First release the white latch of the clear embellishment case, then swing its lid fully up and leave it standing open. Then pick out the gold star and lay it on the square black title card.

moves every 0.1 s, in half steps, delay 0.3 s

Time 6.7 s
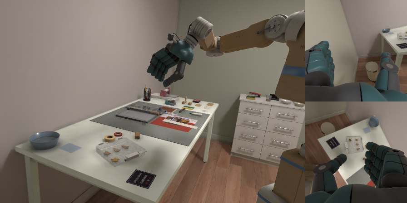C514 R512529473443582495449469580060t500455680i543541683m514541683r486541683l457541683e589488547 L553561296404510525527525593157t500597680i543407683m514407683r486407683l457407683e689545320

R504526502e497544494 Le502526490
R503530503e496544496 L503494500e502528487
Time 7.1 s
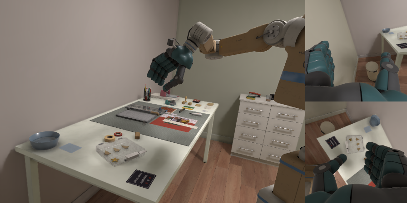C514 R512534473443582495449469580060t500455680i543541683m514541683r486541683l457541683e589493548 L553561296404510525527525593157t500597680i543407683m514407683r486407683l457407683e691549318

R504536502e496550496 Le499530484
R504538502e497552494 Le499530484
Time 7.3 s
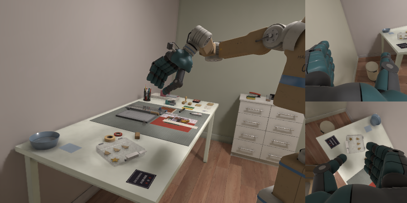C514 R512538473443582495449469580060t500455680i543541683m514541683r486541683l457541683e589497548 L553560296404510525527525593157t500597680i543407683m514407683r486407683l457407683e692552317

R504540502e497554494 Le499530484
R503542500e497556494 Le498530483
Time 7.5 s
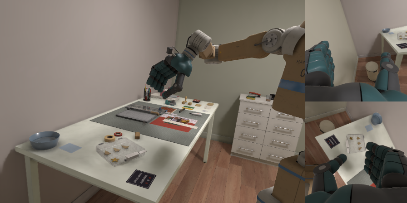C514 R512544473443582495449469580060t500455680i543541683m514541683r486541683l457541683e589501548 L553560296404510525527525593157t500597680i543407683m514407683r486407683l457407683e693555315

R501540501e496554496 Le499530482
R503540503e496550496 L501496499e498528480
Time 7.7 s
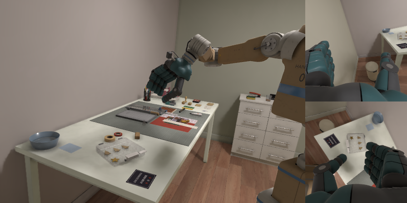C514 R512548473443582495449469580060t500455680i543541683m514541683r486541683l457541683e589505548 L554561296404510525527525593157t500597680i543407683m514407683r486407683l457407683e693558313

R504540502e497548497 Le498528480
R504538502e494546497 Le498528480
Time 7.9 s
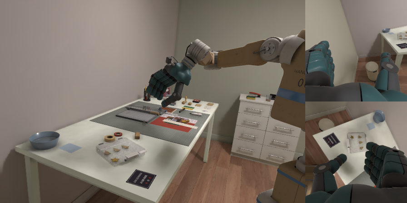C514 R512554473443582495449469580060t500455680i543541683m514541683r486541683l457541683e589509548 L554561296404510525527525593157t500597680i543407683m514407683r486407683l457407683e694561311

R503534503e494540497 Le498526480
R503534503e496538498 Le496524482
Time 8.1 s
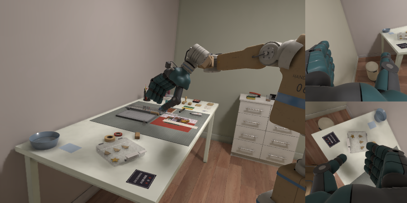C514 R512559473443582495449469580060t500455680i543541683m514541683r486541683l457541683e589513548 L553561296404510525527525593157t500597680i543407683m514407683r486407683l457407683e694564309

R504532502e496534498 Le496524482
R504528502e494528500 Le495524480
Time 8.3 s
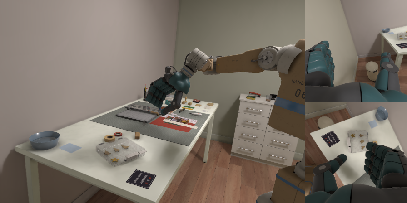C514 R512563473443582495449469580060t500455680i543541683m514541683r486541683l457541683e589516548 L553560296404510525527525593157t500597680i543407683m514407683r486407683l457407683e695567306

R503524503e493518501 Le495522480
R503522503e494516500 Le495520483
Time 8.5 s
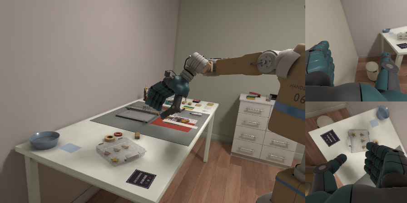C514 R512566473443582495449469580060t500455680i543541683m514541683r486541683l457541683e589519549 L553560296404510525527525593157t500597680i543407683m514407683r486407683l457407683e695569304

R504518502e496518498 L503498500e493516487
R504512502e496520498 Le493514493
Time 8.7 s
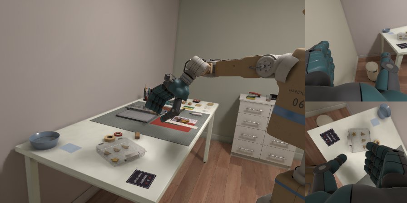C514 R512570473443582495449469580060t500455680i543541683m514541683r486541683l457541683e588519549 L553561296404510525527525593157t500597680i543407683m514407683r486407683l457407683e696571301

R504510504e494520497
R504506504e497520497
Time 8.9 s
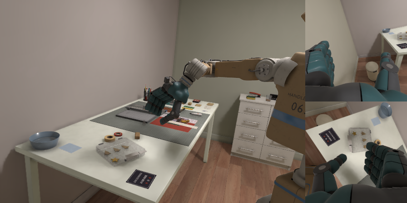C514 R512572473443582495449469580060t500455680i543541683m514541683r486541683l457541683e588519549 L553561296404510525527525593157t500597680i543407683m514407683r486407683l457407683e696572299

Re497518497
hold
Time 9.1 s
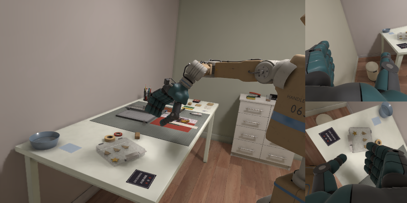C514 R512573473443582495449469580060t500455680i543541683m514541683r486541683l457541683e588519549 L554561296404510525527525593157t500597680i543407683m514407683r486407683l457407683e696572298

hold
R493504501502500496500
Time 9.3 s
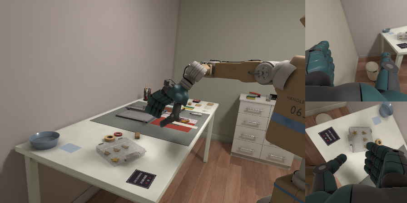C514 R512573473443582495449469580060t500455680i543541683m514541683r486541683l457541683e588519550 L554560296404510525527525593157t500597680i543407683m514407683r486407683l457407683e696573298

R479512498505500490500
R463524493506500483500
R452534487508498479500
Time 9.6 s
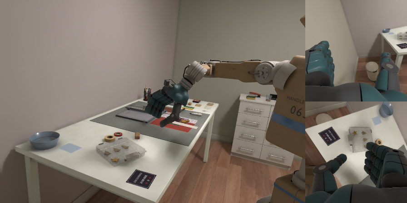C514 R512573473443582495448469580060t500455680i543541683m514541683r486541683l457541683e587523549 L554560296404510525527525593157t500597680i543407683m514407683r486407683l457407683e696573298

R445540483509496475500
R441544481511496471500
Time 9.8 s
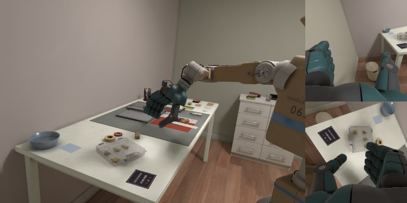C514 R509576472447585497447470579060t500455680i543541683m514541683r486541683l457541683e583539542 L554561296404510525527525593157t500597680i543407683m514407683r486407683l457407683e696573298

R437546480512498469500
R438546479514498471500 L503498500
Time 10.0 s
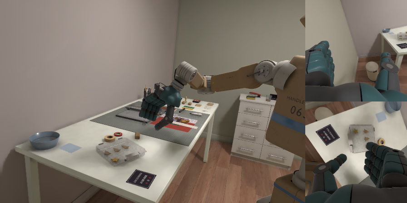C514 R502582471458591499442474578060t500455680i543541683m514541683r486541683l457541683e577552531 L553561296404510525527525593157t500597680i543407683m514407683r486407683l457407683e696573298

R443544480513498473500
R448538483512498478500
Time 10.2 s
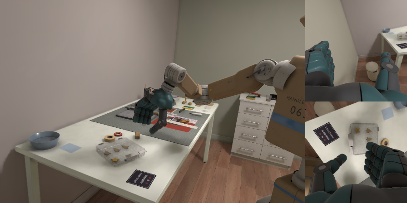C514 R497586469467594501439478576060t500455680i543541683m514541683r486541683l457541683e570560517 L553561296404510525527525593157t500597680i543407683m514407683r486407683l457407683e696573298

R461528490509498483500
R473518495506498489500
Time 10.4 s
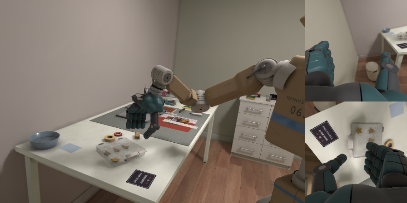C514 R490591467478597505436482575060t500455680i543541683m514541683r486541683l457541683e564562504 L553561296404510525527525593157t500597680i543407683m514407683r486407683l457407683e696573298

R486508500504500496500
hold
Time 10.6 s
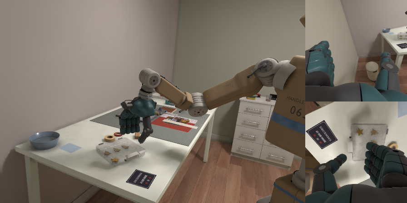C514 R484596465489599508433486573060t500455680i543541683m514541683r486541683l457541683e560561495 L553561296404510525527525593157t500597680i543407683m514407683r486407683l457407683e696573298

hold
hold
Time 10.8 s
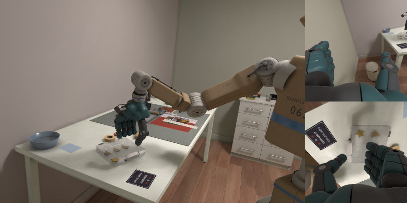C514 R483598464492599509432488572060t500455680i543541683m514541683r486541683l457541683e558560491 L553561296404510525527525593157t500597680i543407683m514407683r486407683l457407683e697573298

hold
R500498503
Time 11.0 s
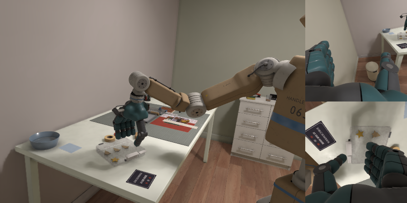C514 R483598464491599510433486573060t500455680i543541683m514541683r486541683l457541683e558560491 L554561296404510525527525593157t500597680i543407683m514407683r486407683l457407683e697573298

R498498504
hold
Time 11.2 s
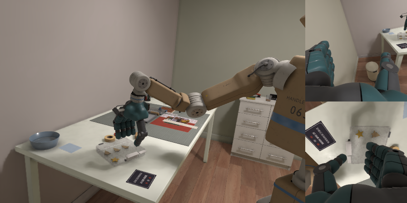C514 R482598464491599510433486573060t500455680i543541683m514541683r486541683l457541683e558561491 L553561296404510525527525593157t500597680i543407683m514407683r486407683l457407683e696573298

hold
hold
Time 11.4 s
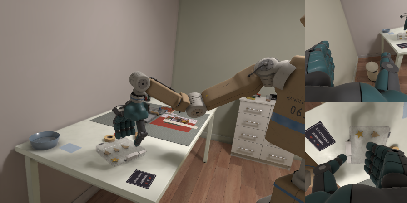C514 R482598465491599510433486573060t500455680i543541683m514541683r486541683l457541683e558560491 L553561296404510525527525593157t500597680i543407683m514407683r486407683l457407683e696573298

R500510503
R498524504497500500500
R497532508492500494500
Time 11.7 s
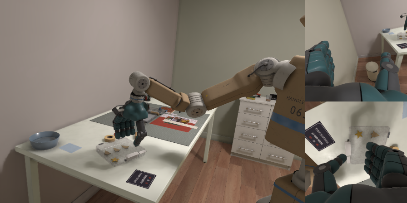C514 R482598465491599510433486573060t500455680i543541683m514541683r486541683l457541683e558560491 L553561296404510525527525593157t500597680i543407683m514407683r486407683l457407683e696573298

R494530511488500490500
R491526511486500488500
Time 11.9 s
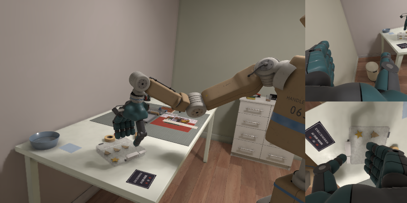C514 R482600465491599510433486573060t500455680i543541683m514541683r486541683l457541683e559561492 L553561296404510525527525593157t500597680i543407683m514407683r486407683l457407683e696573298

R494522508486500488500
R496520507490500493500
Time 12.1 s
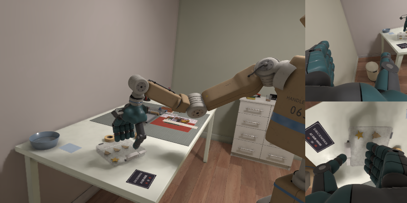C514 R481605466495600505432493573060t500455680i543541683m514541683r486541683l457541683e558560492 L553561296404510525527525593157t500597680i543407683m514407683r486407683l457407683e696573298

R500520506494500497500
R501520501
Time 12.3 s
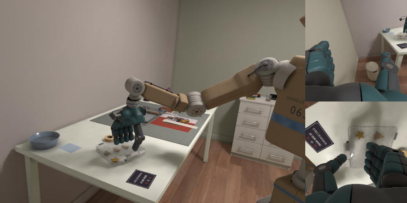C514 R480607467499600501432498573060t500455680i543541683m514541683r486541683l457541683e557558492 L553561296404510525527525593157t500597680i543407683m514407683r486407683l457407683e696573298

R503520500501500501500
R503520500503500503500
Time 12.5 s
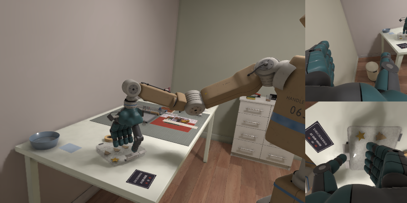C514 R479610467502600498432502573060t500455680i543541683m514541683r486541683l457541683e557558492 L553561296404510525527525593157t500597680i543407683m514407683r486407683l457407683e696573298

R503524500503500503500t500500501
R504526502503500503500
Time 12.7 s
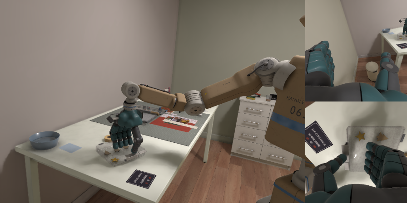C514 R479612467502600498432503573060t500455680i543541683m514541683r486541683l457541683e557558492 L553561296404510525527525593157t500597680i543407683m514407683r486407683l457407683e696573298

hold
hold
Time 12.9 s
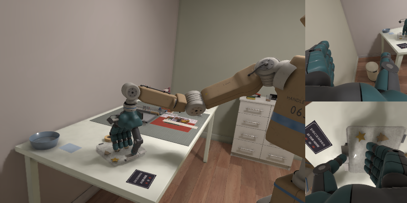C514 R480612467501600498432502573060t500455679i543541683m514541683r486541683l457541683e557558491 L554561296404510525527525593157t500597680i543407683m514407683r486407683l457407683e696573299

hold
R507526499t500498501i500505501m500505501r500505501l500505501
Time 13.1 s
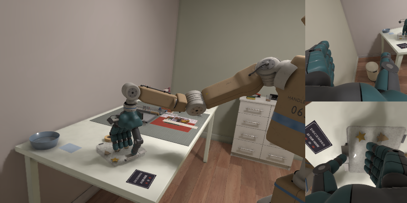C514 R480612467501600498432502573060t500455680i543541683m514541683r486541683l457541683e557558491 L554561295404510525527525593157t500597680i543407683m514407683r486407683l457407683e696573299

R509530497499500501500t500495500i500507501m500508501r500508501l500508501
R510532496m500509501r500509501l500509501
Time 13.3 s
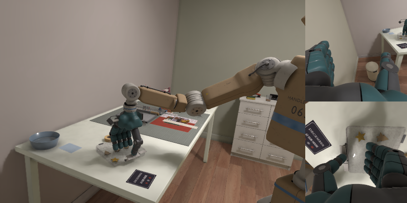C514 R479613467500600501432500573060t500454680i543540683m514540683r486540683l457540683e557559490 L554561295404510525527525593157t500597680i543407683m514407683r486407683l457407683e696573299

R507532499494500500500t500495500m500508501r500508501l500509501
Rt500495500i500504501m500507501r500507501
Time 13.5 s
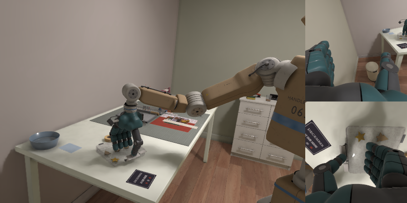C514 R480613467500600502432498573061t500454681i543541683m514541683r486541683l457541683e557560490 L554561296404510525527525593157t500597680i543407683m514407683r486407683l457407683e696573299

Ri500504501m500507501r500507501l500507501
R504530504l500507501
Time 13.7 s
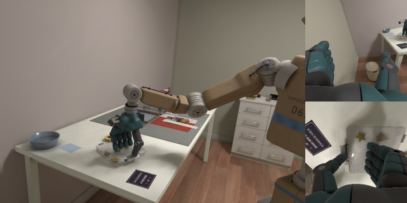C514 R480613466498600503432496573067t500452680i543544683m514544683r486544683l457544683e558561490 L554561295404510525527525593157t500597680i543407683m514407683r486407683l457407683e696573299

Rt500499500i500504501m500507501r500507501l500507501
R504528504t500498500i500508501m500510501r500511501l500511501
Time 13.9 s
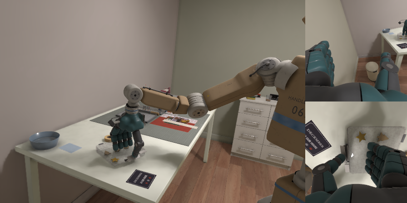C514 R480613466497600504433495574070t500449680i543545683m514545683r486545683l457545683e558561489 L554561295404510525527525593157t500597680i543407683m514407683r486407683l457407683e695573299

R506522503t500497500i500510501m500513501r500513501l500514501
R507518502i500511501m500513501r500514501l500514501
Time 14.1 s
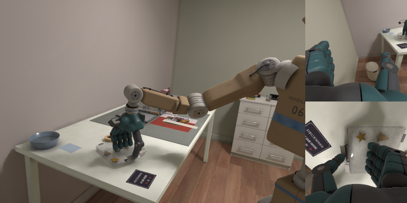C514 R480613466497600504433495574071t500448680i543545683m514545683r486545683l457545683e558561489 L554561295404510525527525593157t500597680i543407683m514407683r486407683l457407683e695573299

R510518502493498498500m500511500l500511500
R510520502499498501500l500508500
